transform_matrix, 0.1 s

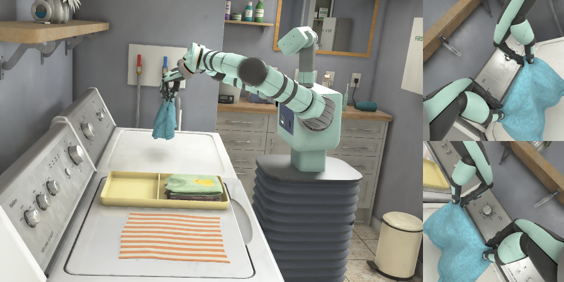R 562 -114 231, 10 3 -99, 96 28 10, 1, tips 13 31 105, 19 43 106, 3 45 105. L 567 -2 231, 9 -4 -100, -92 38 -10, 0, tips 12 -30 105, 18 -41 105, 3 -43 105. Base. Camera 676 1701 529, -16 -95 -26, -99 15 8
right matrix: -0.280 0.955 0.099 0.562 0.960 0.278 0.029 -0.114 0.000 0.103 -0.995 0.231; gripper: 0.001; thumb: 0.013 0.031 0.105; index: 0.019 0.043 0.106; middle: 0.003 0.045 0.105
left matrix: -0.377 -0.922 0.090 0.567 -0.926 0.375 -0.039 -0.002 0.002 -0.098 -0.995 0.231; gripper: 0.000; thumb: 0.012 -0.030 0.105; index: 0.018 -0.041 0.105; middle: 0.003 -0.043 0.105
base: 0.000 0.000 0.000

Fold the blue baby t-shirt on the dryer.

right matrix: -0.280 0.955 0.099 0.565 0.960 0.279 0.027 -0.114 -0.002 0.103 -0.995 0.245; gripper: 0.000; thumb: 0.015 0.055 0.095; index: 0.016 0.028 0.099; middle: 0.004 0.039 0.102
left matrix: -0.377 -0.922 0.092 0.569 -0.926 0.375 -0.038 -0.001 0.000 -0.099 -0.995 0.245; thumb: 0.015 -0.053 0.096; index: 0.016 -0.027 0.099; middle: 0.004 -0.037 0.102
